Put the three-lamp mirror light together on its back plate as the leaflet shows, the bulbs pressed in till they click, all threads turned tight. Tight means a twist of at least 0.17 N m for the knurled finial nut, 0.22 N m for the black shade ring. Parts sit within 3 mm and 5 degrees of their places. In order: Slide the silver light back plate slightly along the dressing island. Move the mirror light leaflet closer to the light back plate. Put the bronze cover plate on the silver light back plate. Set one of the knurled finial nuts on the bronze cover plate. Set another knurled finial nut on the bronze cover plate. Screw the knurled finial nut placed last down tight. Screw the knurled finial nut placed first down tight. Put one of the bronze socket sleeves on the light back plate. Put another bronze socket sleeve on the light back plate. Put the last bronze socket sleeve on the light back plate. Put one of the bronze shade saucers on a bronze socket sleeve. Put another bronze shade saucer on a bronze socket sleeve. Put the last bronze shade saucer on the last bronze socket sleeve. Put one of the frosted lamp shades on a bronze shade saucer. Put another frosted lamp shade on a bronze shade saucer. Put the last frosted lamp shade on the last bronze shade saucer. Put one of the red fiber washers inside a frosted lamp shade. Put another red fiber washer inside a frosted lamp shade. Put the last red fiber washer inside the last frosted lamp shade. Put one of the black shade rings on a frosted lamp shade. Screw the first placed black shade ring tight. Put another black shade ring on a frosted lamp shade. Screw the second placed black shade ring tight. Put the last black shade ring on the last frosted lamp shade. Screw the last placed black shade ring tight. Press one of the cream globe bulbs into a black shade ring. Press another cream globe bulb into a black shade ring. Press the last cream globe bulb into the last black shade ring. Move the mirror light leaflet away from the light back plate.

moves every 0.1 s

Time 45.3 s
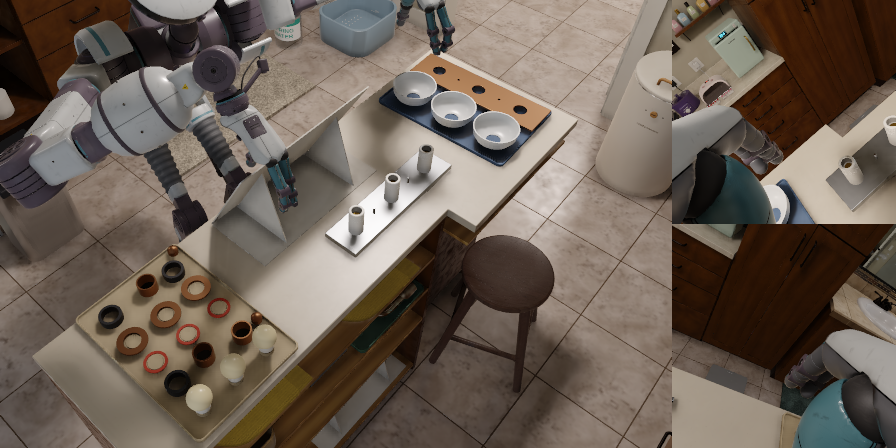C551 R464743476500600499560499420119t521486652i530630654m506630655e345735474 L551737593500600500440500580119t521514652i530370654m506370654e540751705

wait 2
R500501500 L500501500
Re499498500 Le499498502
Le498495504
R500500500 Le497493506
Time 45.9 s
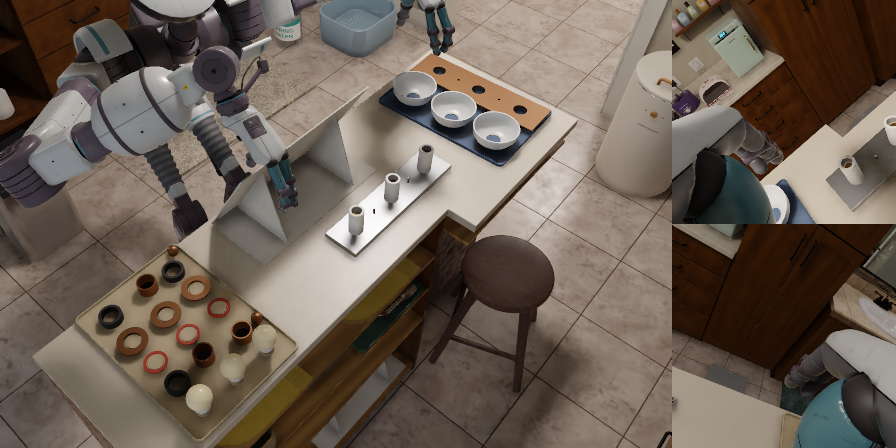C551 R464743476500600499560499420119t521486652i530630654m506630655e344734474 L551737593500600500440500580119t521514652i530370654m506370654e540750706

Re497495501 L500501500e497493506
Re497494501 Le497492507
Re496492501 Le496490508
Re496491501 Le495488509
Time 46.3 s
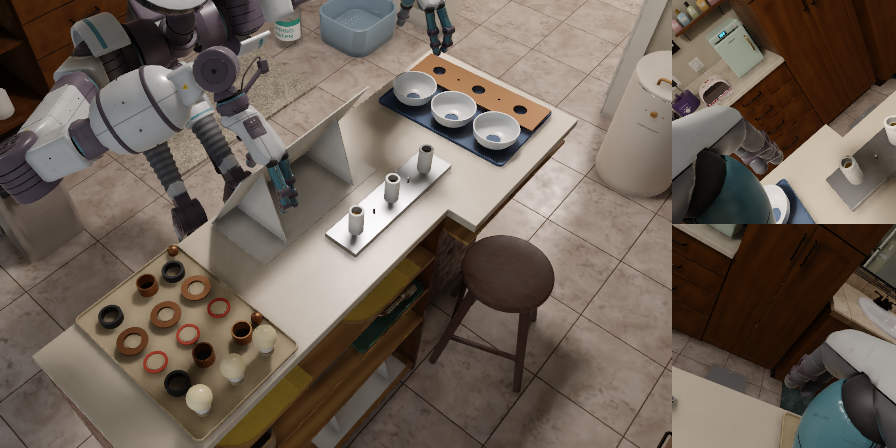C551 R464743476500600499560499420119t521486652i530630654m506630655e343732475 L551737593500600500440500580119t521514652i530370654m506370654e539746709

Re496492501 Le496488508
Re495491501 Le496488509
R500501500e495489501 Le495486510
Re494488501 Le494484511
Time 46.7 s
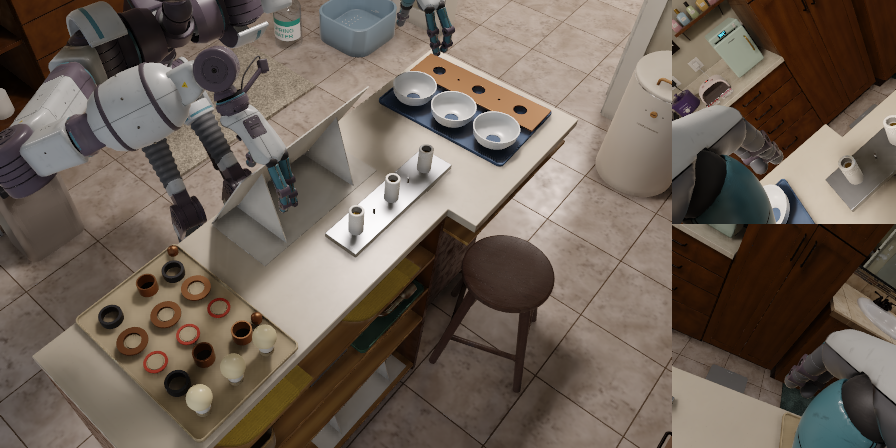C551 R464743476500600499560499420119t521486652i530630654m506630655e341727475 L551737593500600501440500580119t521514652i530370654m506370654e537741712

Re494487501 Le494484511
Re494487501 L500501500e494483510
R500501500e495487501 Le494483510
Re495487501 Le494482510
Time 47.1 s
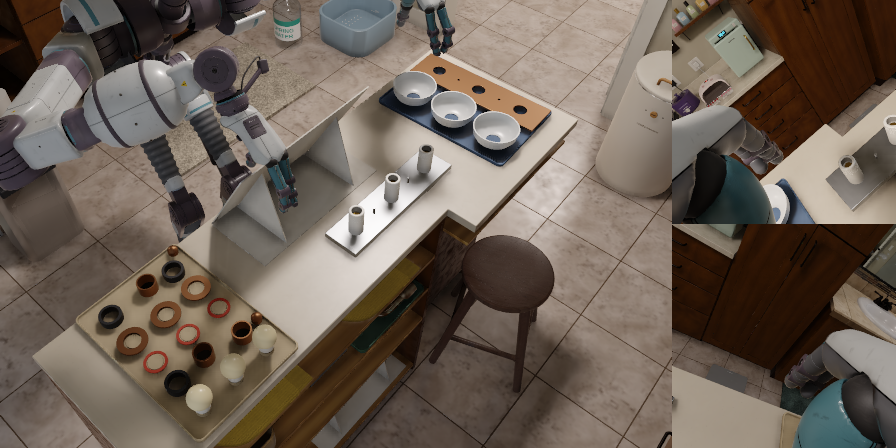C551 R464743476500600499560499420119t521486652i530630654m506630655e339722476 L551737593500600501440500580119t521514652i530370654m506370654e534734716

R500501500e495486502 Le494481510
Re495486502 Le494481509
Re495486502 Le495481509
Re495485502 Le495481508
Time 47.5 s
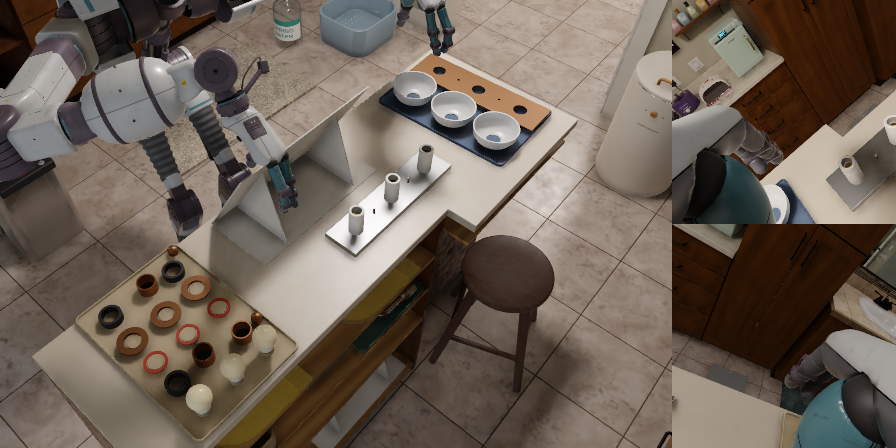C551 R465743476500600499560499420119t521486652i530630654m506630655e337716477 L551737593500600501440500580119t521514652i530370654m506370654e532726720

Re495485503 Le495481508
R499500500e495485503 Le495481507
Re496486503 Le495481507
Re496486503 Le496482506
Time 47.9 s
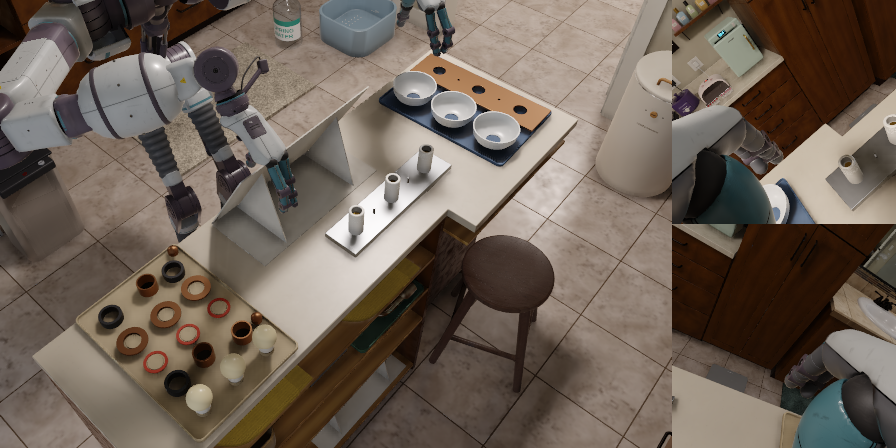C551 R464743476500600499560499420119t521486652i530630654m506630655e336710478 L551737593500600501441499580119t521514652i530370654m506370654e530718723

Re497487503 Le496483505
Re497488503 Le497485505
R500499500e498489503 L501499500e497486504
Re498491503 L500499500e498488503
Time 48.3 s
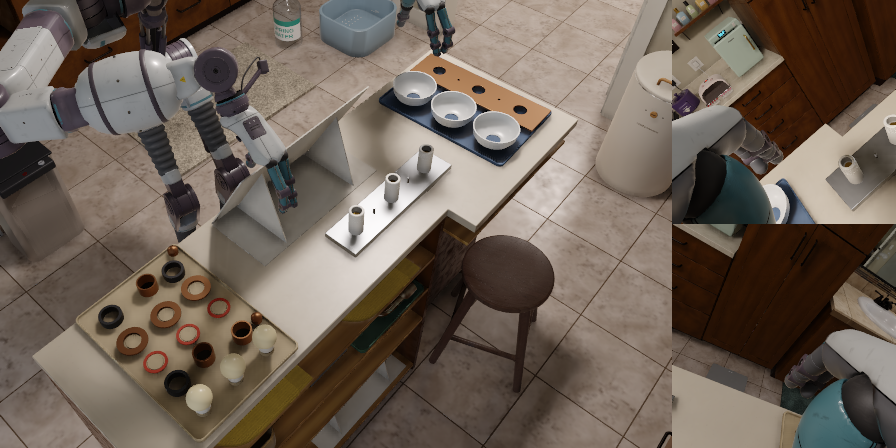C551 R464743476500600499560500420119t521486652i530630654m506630655e334705479 L551737593500600501440500580119t521514652i530370654m506370654e529712725

R500498500e498491503 L500498500e498489503
R500499501e498493502 Le498491502
R500498501e500494502
L500499500
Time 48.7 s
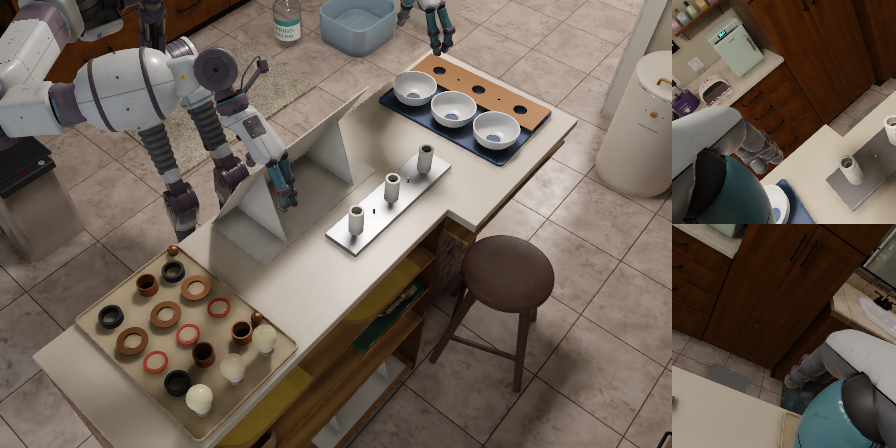C551 R464743476500600499560499420119t521486652i530630654m506630655e334702480 L551737593500600500441500580119t521514652i530370654m506370654e528708726

hold
hold
hold
hold
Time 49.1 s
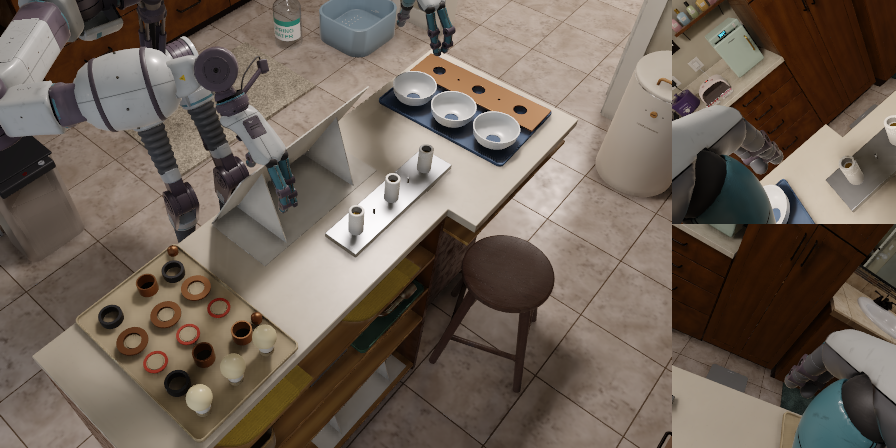C551 R465743476500600499560499420119t521486652i530630654m506630655e334702480 L551737593500600500441500580119t521514652i530370654m506370654e528708726

hold
hold
L501501497500501500500
L504506490500503500500
L507512481501506500500
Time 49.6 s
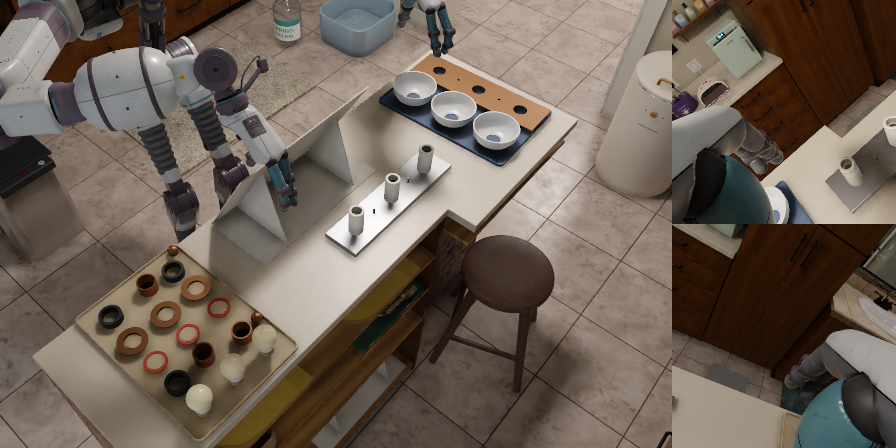C551 R464743476500600499560499420119t521486652i530630654m506630655e334702480 L551737592500600500441500581119t521514652i530370654m506370654e529708725

R500500499 L509518471501508500500
L510524464501510500500
L510531458500512500500
L510537455500513500500e517506463
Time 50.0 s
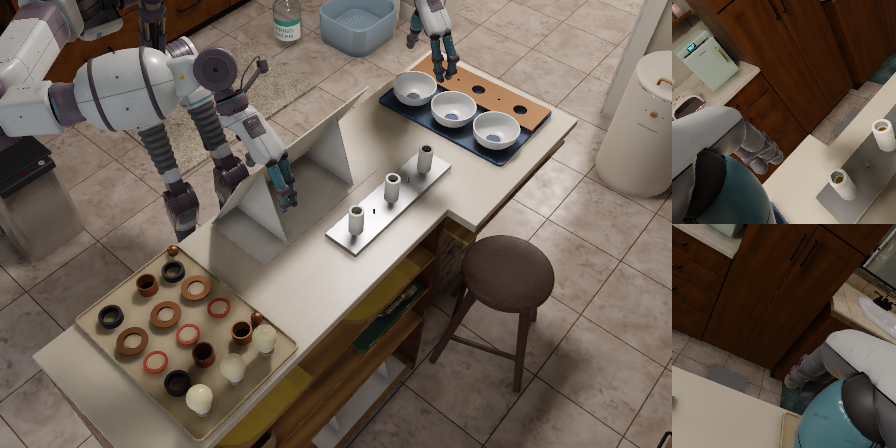C551 R464743476500600499560499420119t521486652i530630654m506630655e334702480 L555747577500600502454498589119t521514652i530370654m506370654e535707713

L508542454499513500500e517511460
L506545455499513500500e515513461
L504544458498512499500e512514465
L502539463498510499500e509513470
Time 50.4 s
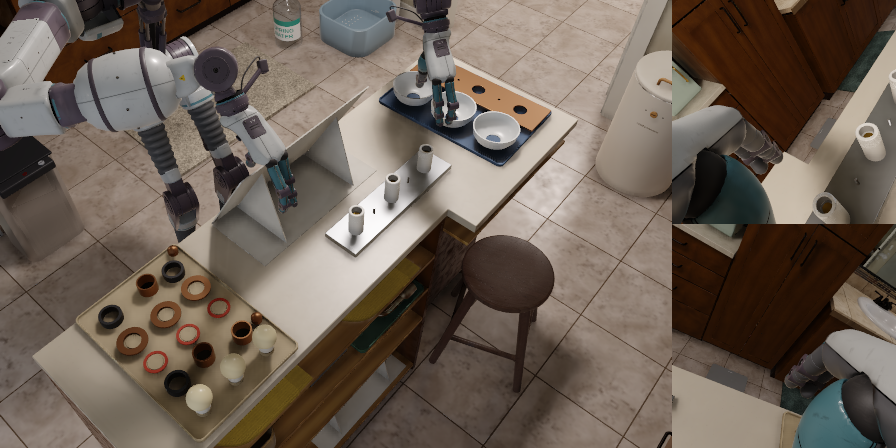C551 R465742476500600499560499420119t521486652i530630654m506630655e334702480 L558765559500600502471498596119t521514652i530370654m506370654e541711697

L500535471498508500500e507513474
L499526479498505500500e504511483
L500516488498503499500
L500506495
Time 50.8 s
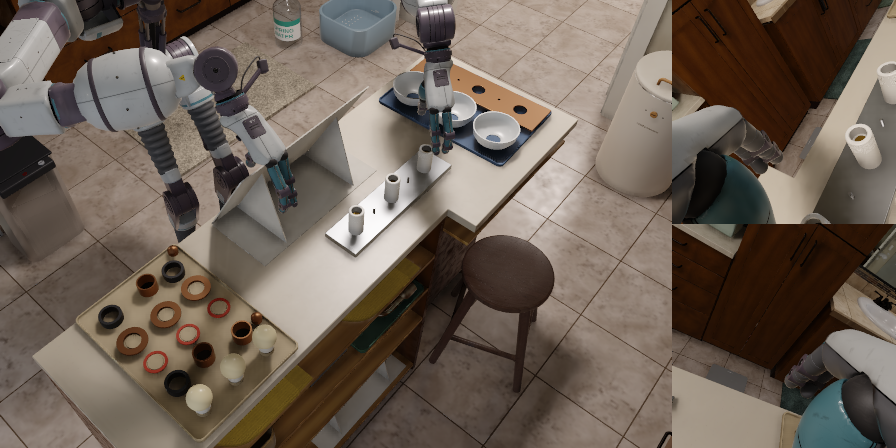C551 R464743476500600499560499420119t521486652i530630654m506630655e334701480 L557776549500600501479499598119t521514652i530370654m506370654e543716688

hold
hold
hold
R489503496 L499507501t500499500i500501500m500501500
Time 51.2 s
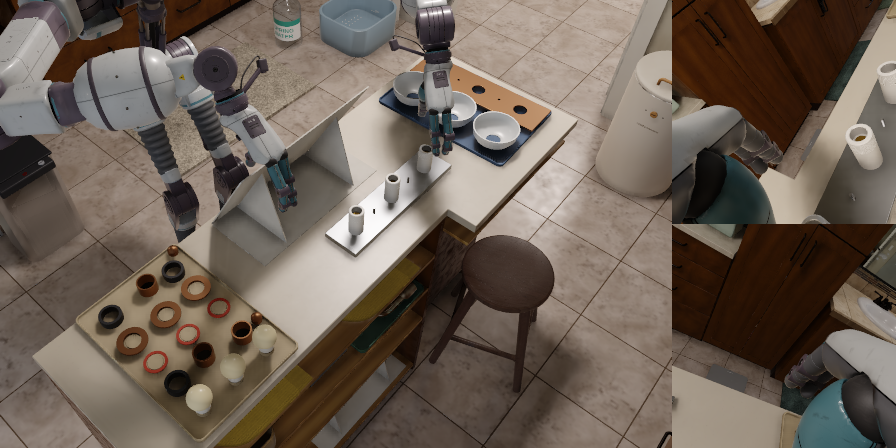C551 R464743476500600499560499420119t521486652i530630654m506630655e334702480 L557777549500600500480500598119t521514652i530370654m506370654e543716688

R476506492500501500500 L498513501t500496501i500504501m500505500
R463509485 L497517501t500493501i500507501m500508500
R456510479500501500500e456506506 L497514500t500490501i500509501m500510500
R454513472501502500500e452507508 L498516501t500489500i500510500m500511500
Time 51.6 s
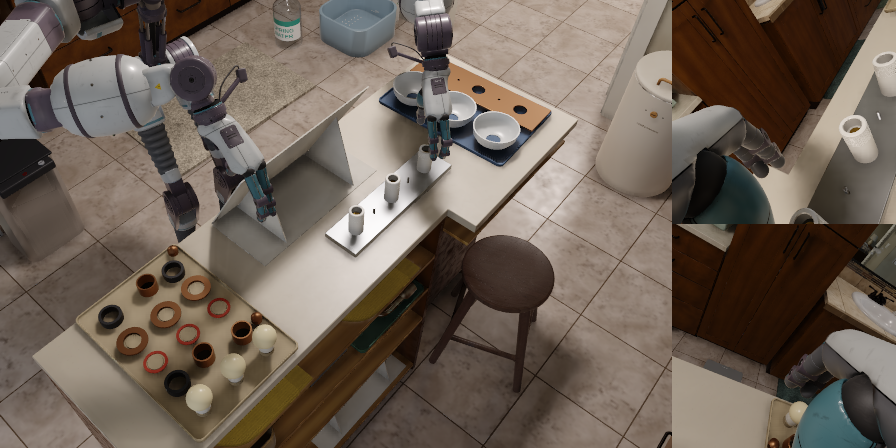C551 R451746471500600499559499419119t521486652i530630654m506630655e320704482 L557783550500600500479500598107t522506653i530379655m506378654e543718689

R456514468e453507510 L498517501t500489500i500510500m500511500
R458515465501502500500 L499517501500500501500t500490500i500510500m500511500
R460513463500502500500 L499515500t500490500i500510500m500510500
R462514461500502500500 L499515500t500489500i500511500m500510500
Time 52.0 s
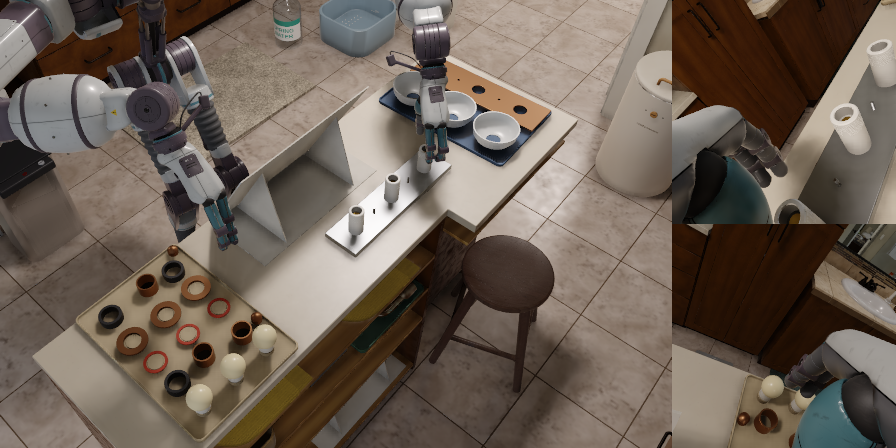C551 R434752457500600500557500418119t521486652i530630654m506630655e302708486 L556790550499600500479500598080t522493653i530392655m506392654e543719688

R464513460500502500500e472505510 L499513500t500489500i500510500m500511500
R466513460e474503510 L500512500t500489500i500510500m500511500
R469513462500502500500e481503508 L500513501t500499500i500501500m500501500
R476509469 L501511500t500494499i500505499m500502499
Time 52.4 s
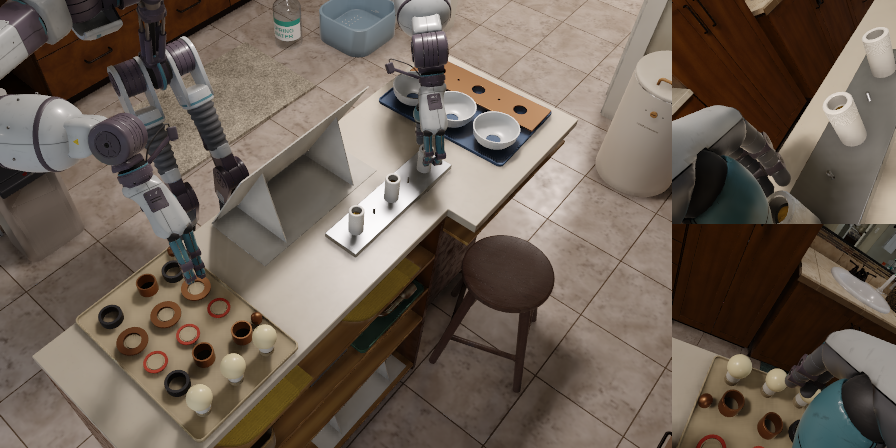C551 R419757441500600500555500417119t521486652i530630654m506630655e292710490 L556795550499600500480500598057t522481653i530403655m506404654e543721688

R484507478 L500513500t500501500i500503500m500502500
R492503489 L500512500t500497500i500503500
R498501497 L500512500t500495500i500503500m500502500
R500500500 L500511500t500499500i501500500m500501500
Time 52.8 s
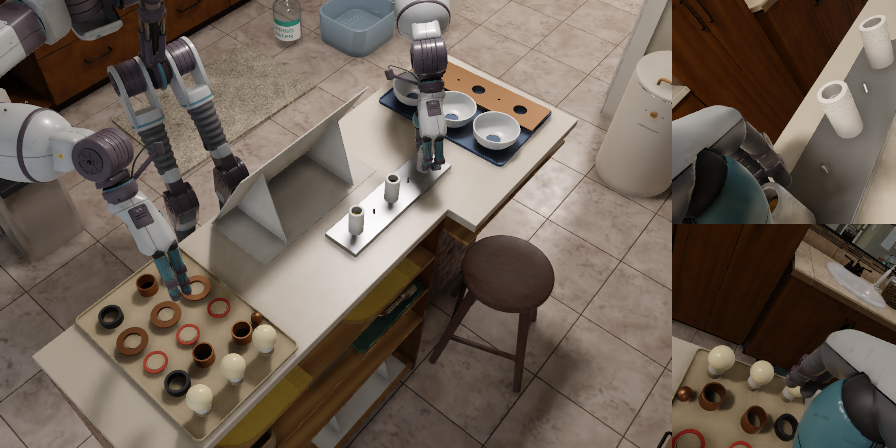C551 R415759435500600500555500416119t521486652i530630654m506630655e289711491 L556800550499600500480500598052t522478653i530406655m506405654e543723687

L500511500t499500500i500499500
L500507500i500499500
hold
hold
Lt500498500i500502500m500501500
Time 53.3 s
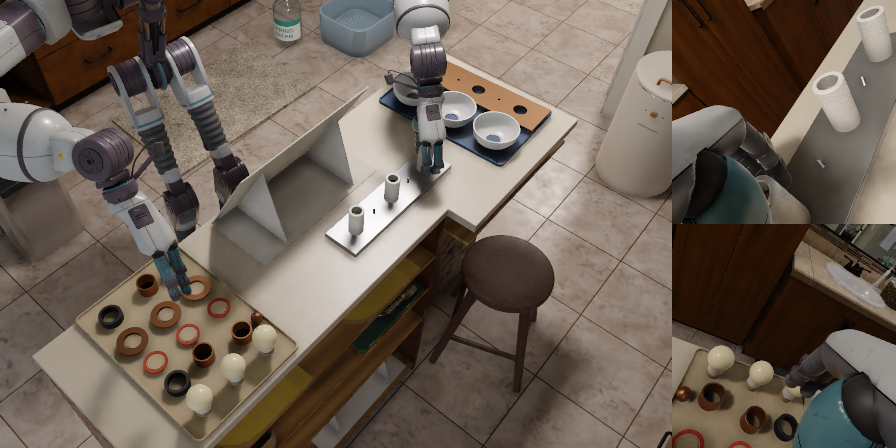C551 R415759435500600500555500416119t521486652i530630654m506630655e289711491 L556803550499600500480500598052t521478653i530406655m506406654e543724687

Lt500495500i500505500m500505500
Lt500492500i500508500m500508500
Lt500496500i500505500m500505500
Lt500497500i500505500m500505500
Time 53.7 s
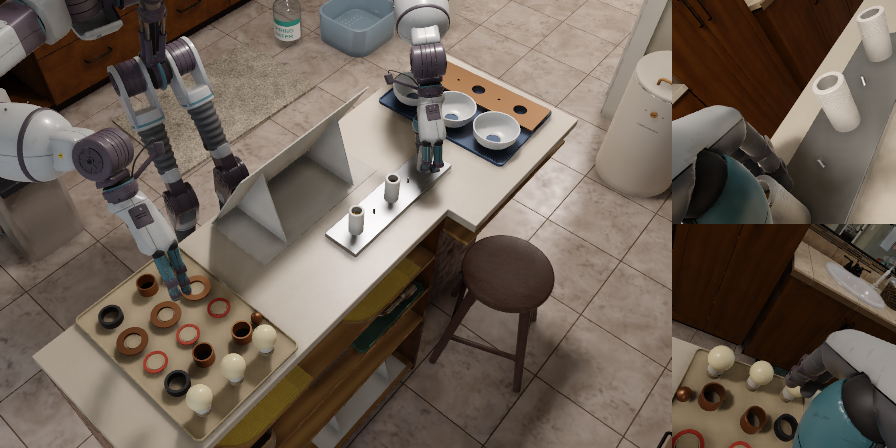C551 R415759435500600500555500416119t521486652i530630654m506630655e289711491 L556803550499600500480500598039t521472653i530413655m506413654e543724687

Lt500497500i500504500m500504500
hold
Lt500501500i500501500m499500500
Lt500497499i500503499m500501499
Lt501491498i500507498m500503499
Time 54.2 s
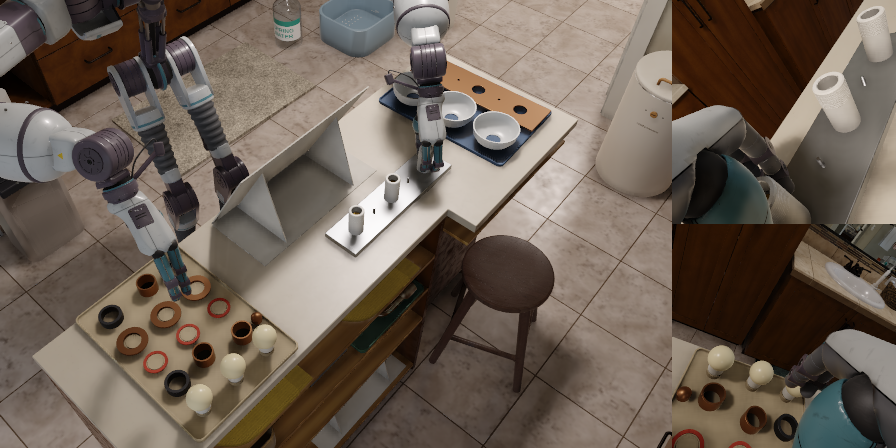C551 R415759435500600500555500416119t521486652i530630654m506630655e289711491 L556803550499600500480500598033t521469653i530416655m506416654e543724687

Lt501485497i500510498m500505499
Lt501490498i500508498m500504499
Lt501489498i500510498m500505499
Lt501488498
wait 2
Lt501492498i499508498m500504499
Lt500495499i499506499m500503499
Lt500497499i499504499m500502499
Lt500498499
Lt500498500i500503500m501501500
L499500501t500496500i500505499m501502500
L495500504500498500500t501492498i500507498m500503499
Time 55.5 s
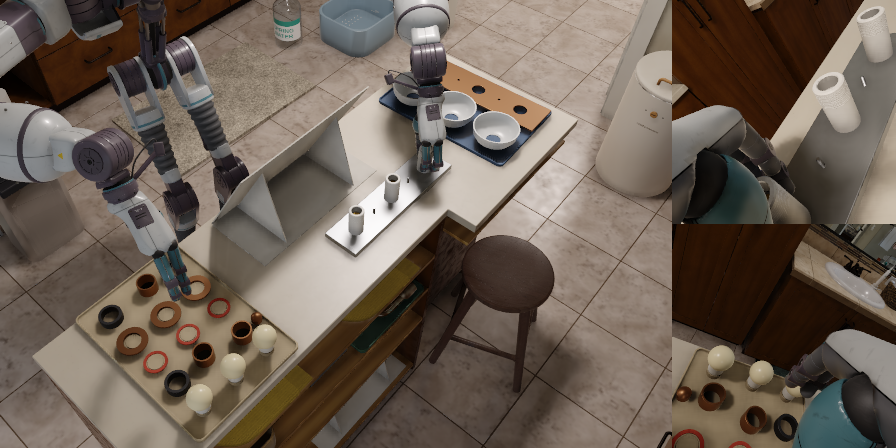C551 R415759435500600500555500416119t521486652i530630654m506630655e289711491 L556803550499600500480500598031t521468653i530417655m506416655e543724687

L490501508500496500500t501493498
L487501510500495500500t501496499i500506499e498496510
L485500511500495500500
L484500512500495500500t501494499i500509498m501507498
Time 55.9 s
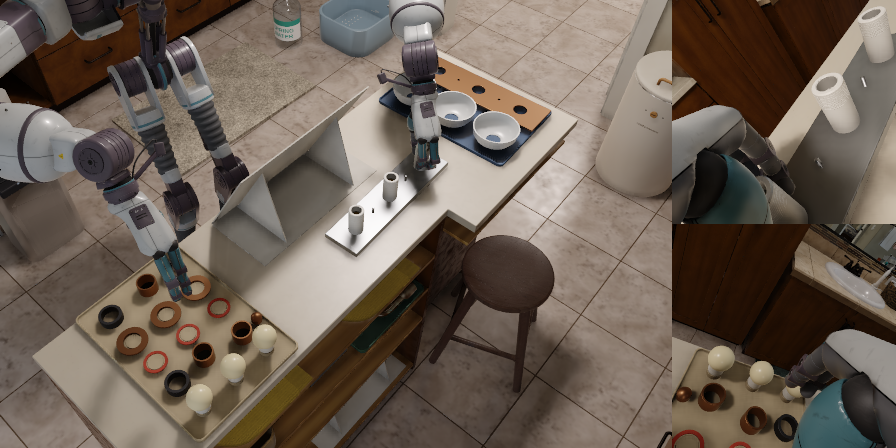C551 R415759434500600500555500416119t521486652i530630654m506630655e289711491 L552803553500600499473500596030t521466652i530417655m505414655e542723690

L484501512500495500500t501493499i499509498m501508498
L485501511501495500500t500495499i499507498m501507498
L486500510501495501500t500496499m501506498
L490500507t500498500i500505499
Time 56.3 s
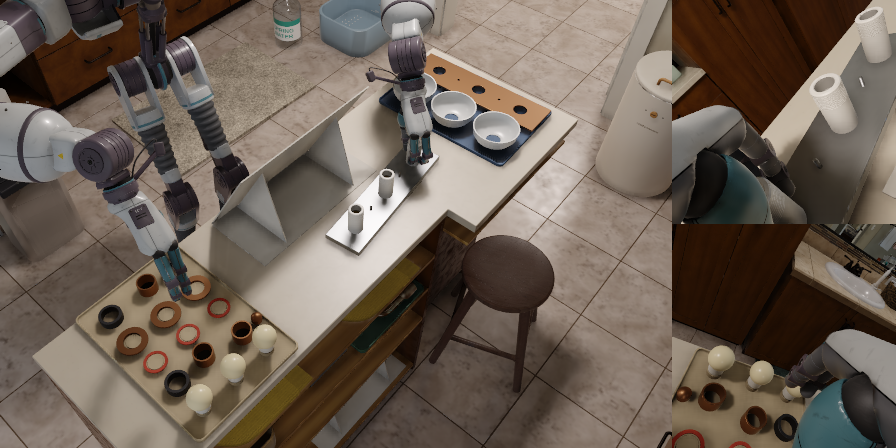C551 R415759435500600500555500416119t521486652i530630654m506630655e289711491 L547803557500600500466500594028t522465652i530418655m505414655e541723694

Lt500499500i500504499
L497500502500500500500t499499500m501505499
Lt499500500i500503499
Li500502499
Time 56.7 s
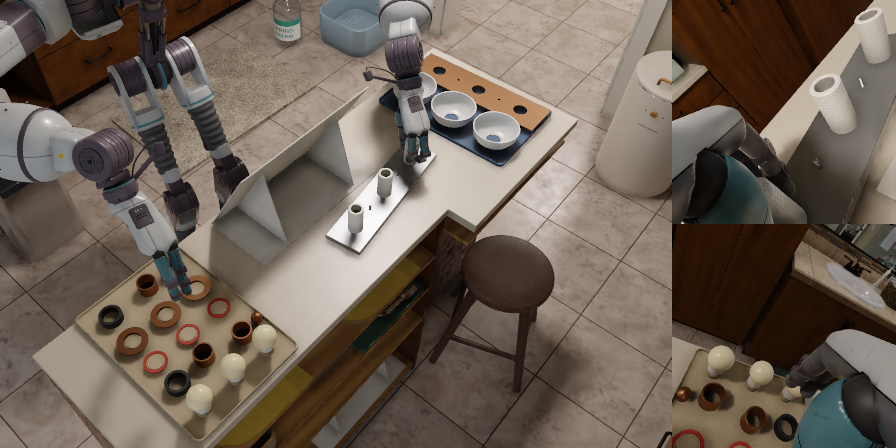C551 R415759435500600500555500416119t521486652i530630654m506630655e289711491 L546802558500600500465500594029t522466653i530418655m505414655e541723695

Lt499500500m501504499
Lt500499500i500501500m500501500
Lt501500500i500500501m500499500
Lt500501500i500499500
hold
Lt500502500i500499500m500500499
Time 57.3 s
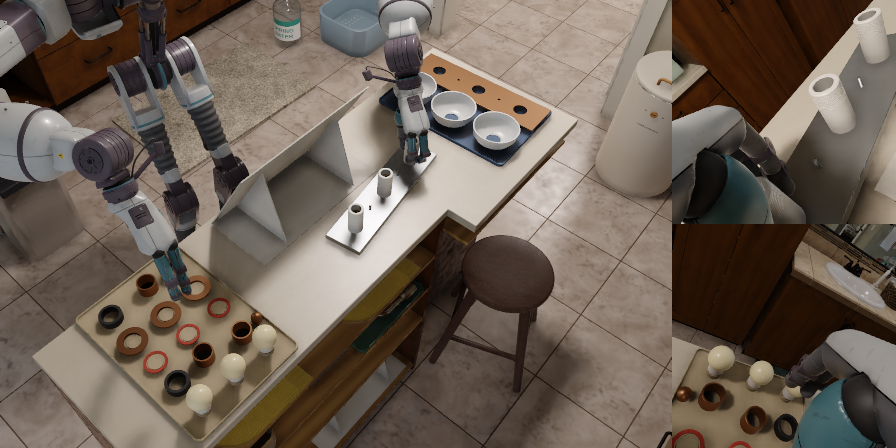C551 R415759435500600500555500416119t521486652i530630654m506630655e289711491 L546802558500600500465500594033t522467653i530416655m505411655e541723695

Lt500503500i500497500m500498500
Lt500507500i500492500m500494499
Lt500507500m501494499
Lt500506500m501497499
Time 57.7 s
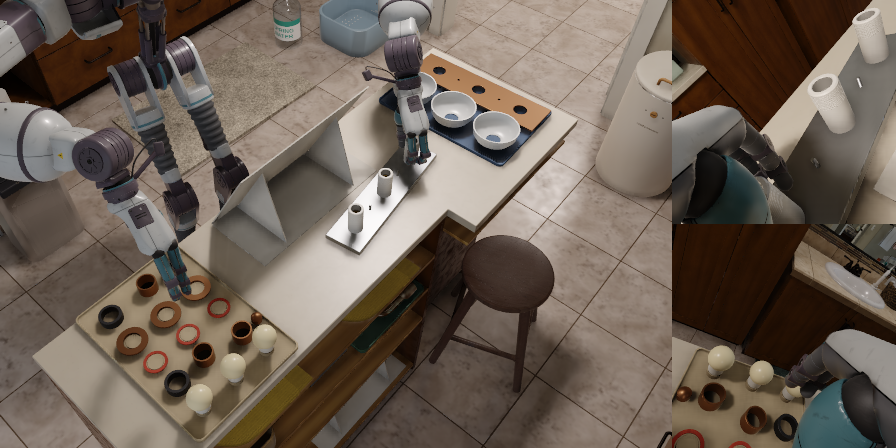C551 R415759435500600500555500416119t521486652i530630654m506630655e289711491 L546803558500600500465500594046t522474653i530409655m505405654e541723695

Lm501501500
hold
Lm500502500
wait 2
L500489500
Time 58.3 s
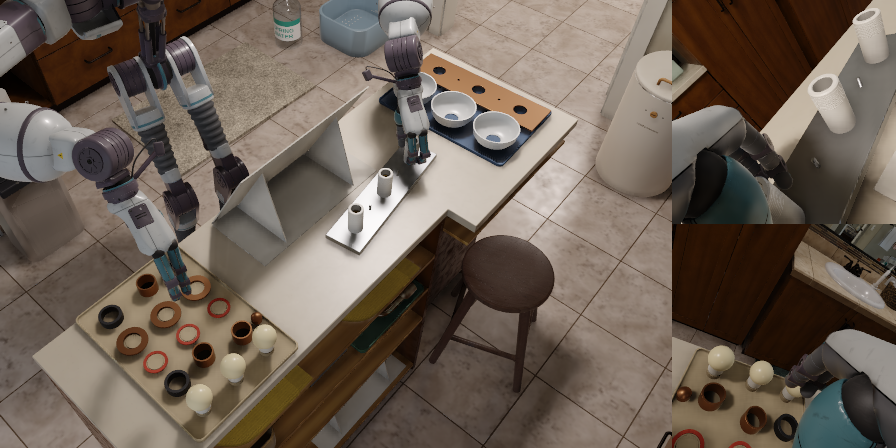C551 R415759435500600500555500416119t521486652i530630654m506630655e289711491 L546802558500600500465500594048t522476653i530408655m506408654e541723695

L500476500
L500464500
L499459499
L493457488502498502500e505487488
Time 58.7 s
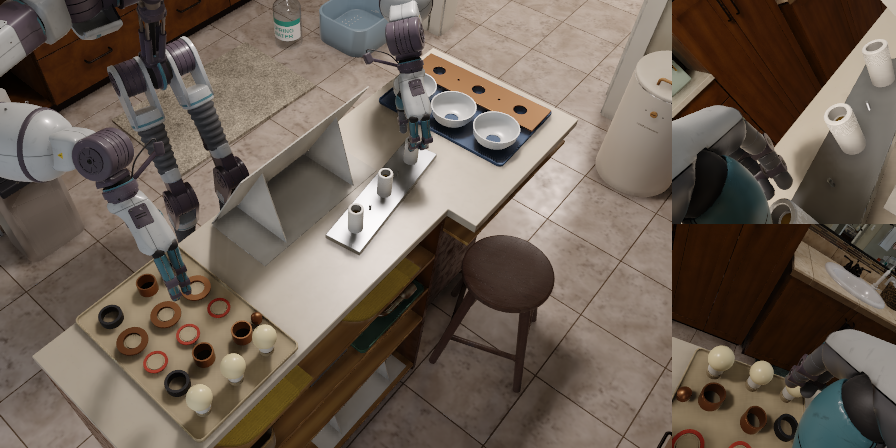C551 R415759435500600500555500416119t521486652i530630654m506630655e289711491 L545787557500600500465500594048t522476653i530408655m506408654e541720697

L485460477505496504500
L480464466507494505500
L477467461508492505500
L475469460508492505500
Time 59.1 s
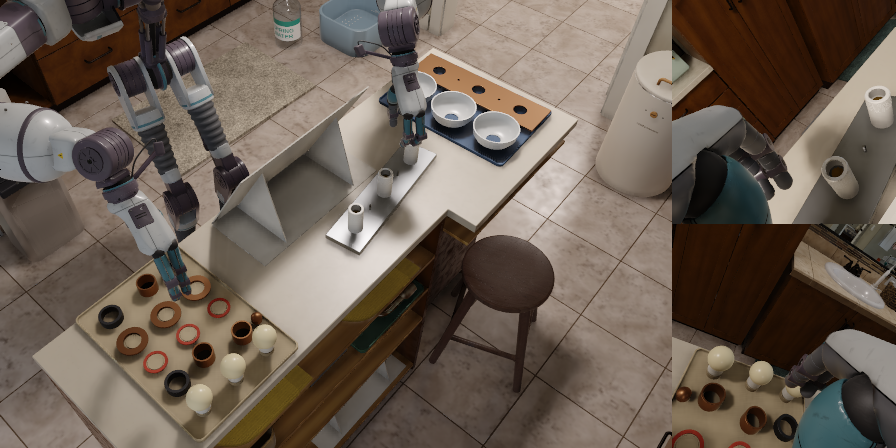C551 R415759435500600500555500416119t521486652i530630654m506630655e289711491 L537773544492599509456489589048t522476653i530408655m506408654e545716681

L474469461508492505500e506487441
L472468464508492505500e503484442
L470468466508492505500e500483444
L467469469508492505500e498484447
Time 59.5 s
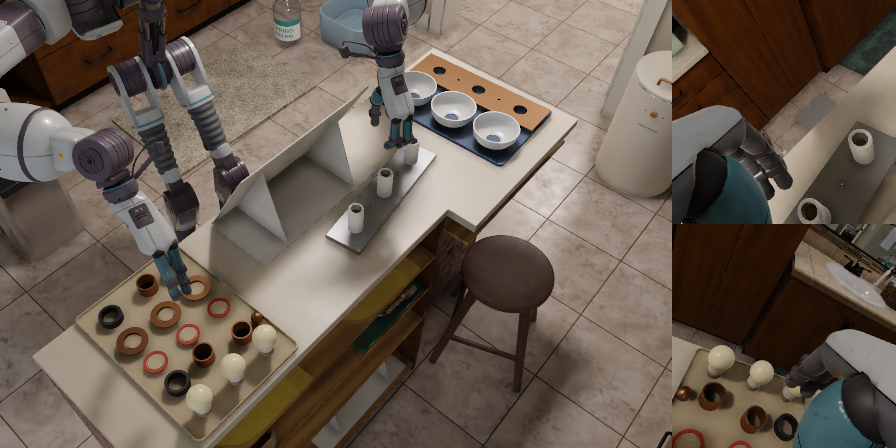C551 R415759435500600500555500416119t521486652i530630654m506630655e289711491 L525760530483597518448476582048t522476653i530408655m506408654e546711658

L466468472508492504500e495482449
L463469476508492504500e493482451
L461468478508493505500e491481454
L460470482508493505500e490482458
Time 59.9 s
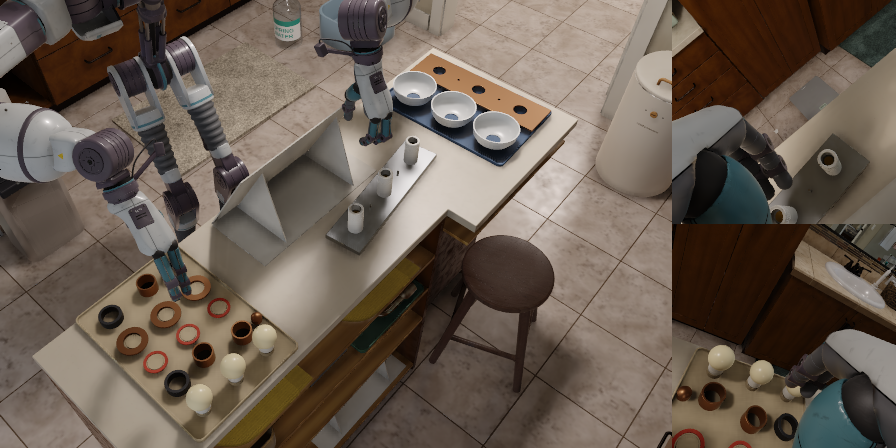C551 R415759435500600500555500416119t521486652i530630654m506630655e289711491 L509747521474593527441463572048t522476653i530408655m506408654e543703637

L459469483507492505500e488481460
L459471485508492505500e487482462
L461476486508492506500e486483463
L470488489506494504500e489491472
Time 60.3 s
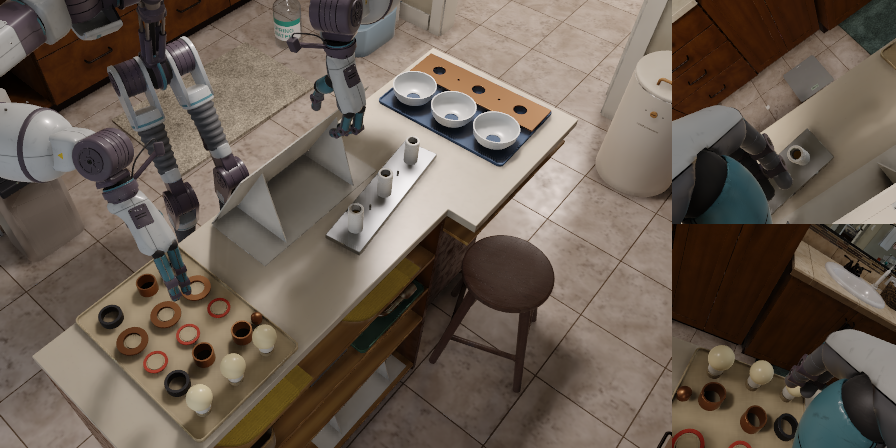C551 R415759435500600500555500416119t521486652i530630654m506630655e289711491 L494737516465588532437453562048t522476653i530408655m506408654e538696622

L480501492504497502500
L490505497
hold
hold
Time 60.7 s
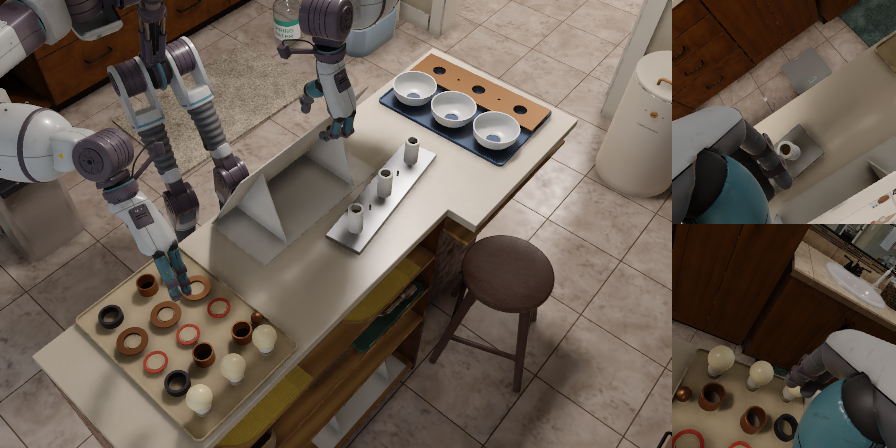C551 R415759435500600500555500416119t521486652i530630654m506630655e289711491 L488737514463586534436450558048t522476653i530408655m506408654e536695617

hold
L496509502t500499500i500502500m500501500
L492518505500499500500t500496500i500505500m500505500
L491523508i500505500
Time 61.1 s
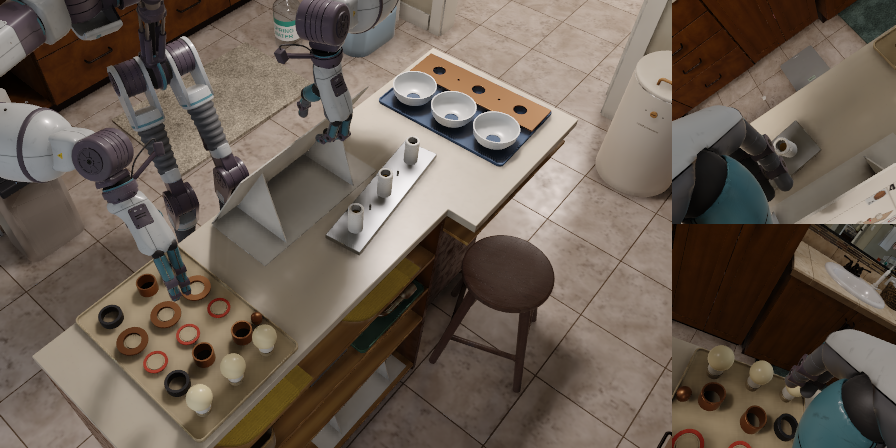C551 R414759435500600500555500416119t521486652i530630654m506630655e289711491 L486742516463586534436450558042t522474653i530411655m506411654e536697617

L491522508t500496500i500504500m500505500
L492520508t500497500
L492519507500499500500t500493499i499506499
L493517506t499501500i500501500e502505504
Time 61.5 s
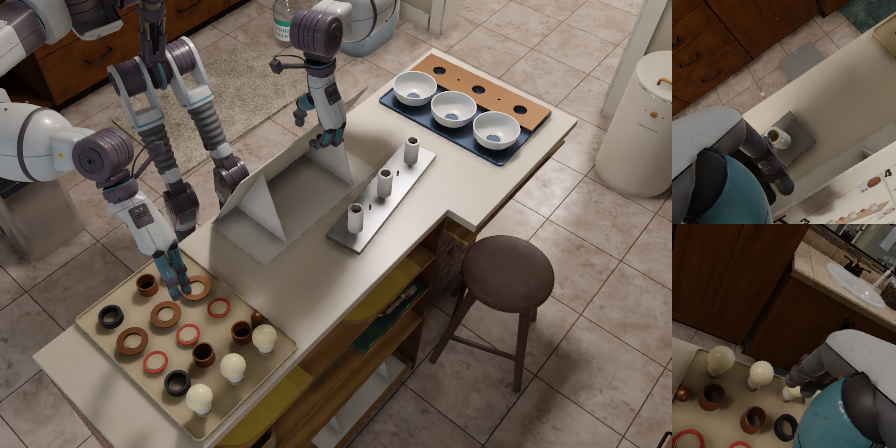C551 R415759435500600500555500416119t521486652i530630654m506630655e289711491 L483750519463587533435450557033t522468653i530416654m506414654e537702619

L492517506t500499500i500501500m500501500
L493516506t500501500i500498500m500500501
L493515506m500500501
L496509504m500499500
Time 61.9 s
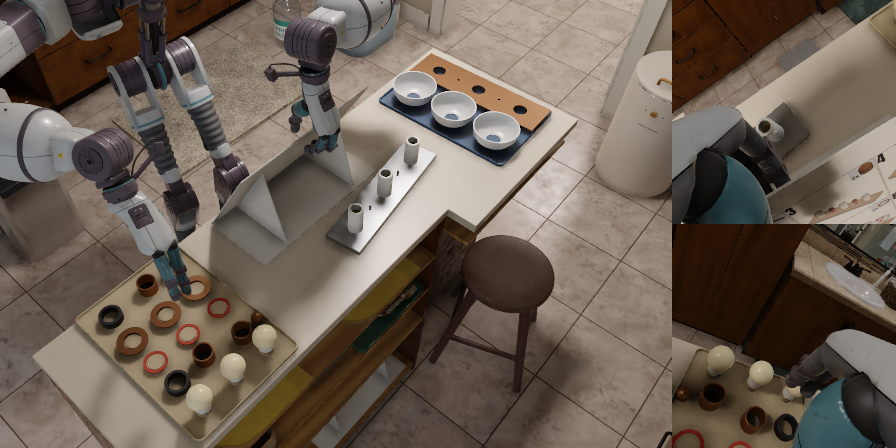C551 R415759435500600500555500416119t521486652i530630654m506630655e289711491 L480756521463587533435450557034t522469653i530415654m506414655e538704620

Lm500500499
hold
Lt500500501i500501500m500502500
Lt500497500i500504500m500504500
Lt500496500m500504500
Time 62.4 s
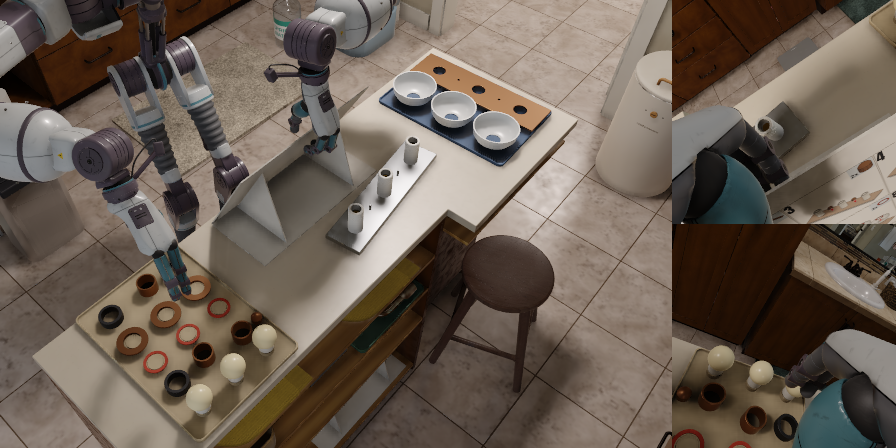C551 R415759435500600500555500416119t521486652i530630654m506630655e289711491 L480756522463587533435450557032t522469653i530416654m506416654e538705620

Lt500496500i500504500m500505500
Lt500497500i500504500m500505500
Lt500497500i500504500m500505500
Lt500497500i500504500m500505500
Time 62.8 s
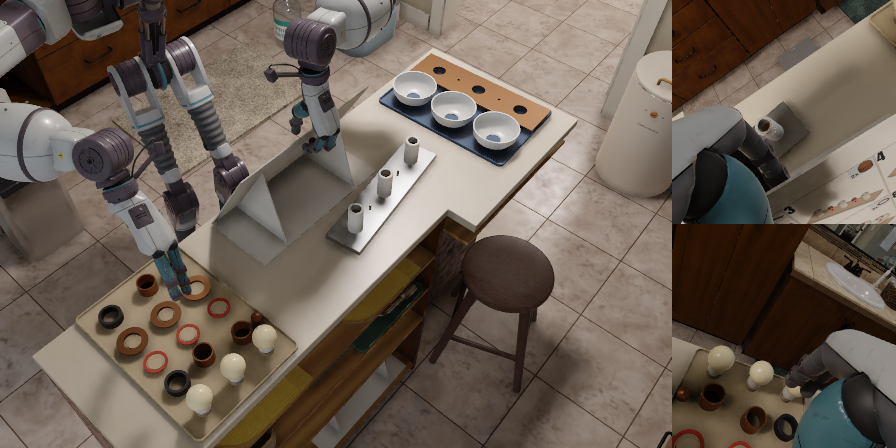C551 R415759435500600500555500416119t521486652i530630654m506630655e289711491 L480756522463587533435450557023t522465653i530421654m506421654e538705620

Lt500497500i500504500m500505500
Lt499497500i500504500m500505500
Lt499496500i500504500m500505500
Lt500496500i500504500m500505500
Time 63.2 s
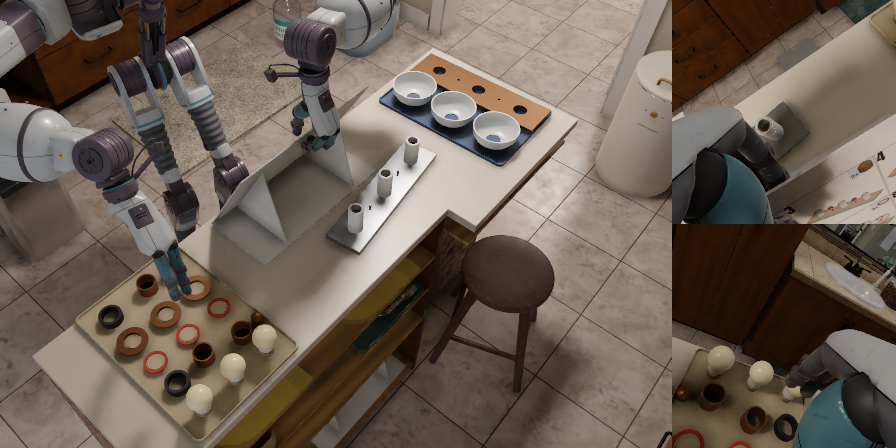C551 R415759435500600500555500416119t521486652i530630654m506630655e289711491 L480756522463587533435450557014t521461653i530426654m506428654e538705620

Lt500496500i500504500m500505500
Lt500496500i500505500m500500499
Lt500496500i500505500m500499499
Lt500496500i500505500m500499500
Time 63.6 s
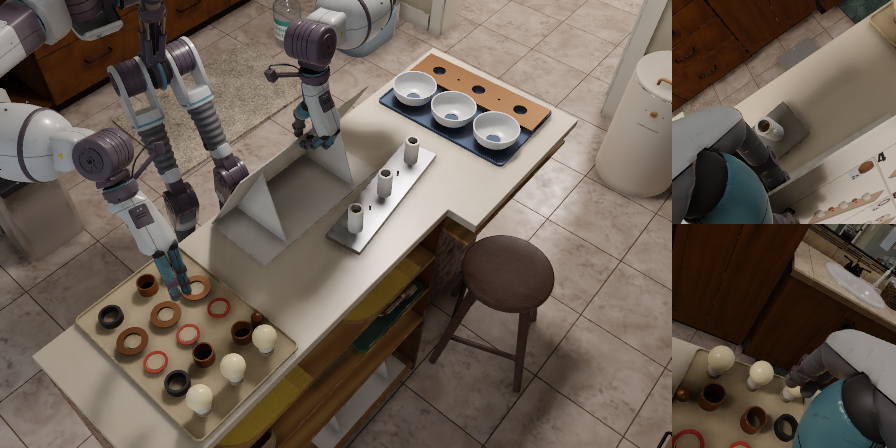C551 R415759435500600500555500416119t521486652i530630654m506630655e289711491 L480756521463587533435450557004t521456653i530431655m506430654e538705620

Lt500496501i500500499m500499501
Lt500496500i500499499
Lt500494498i500506498m500502499
Lt502481492i499517495m500507497
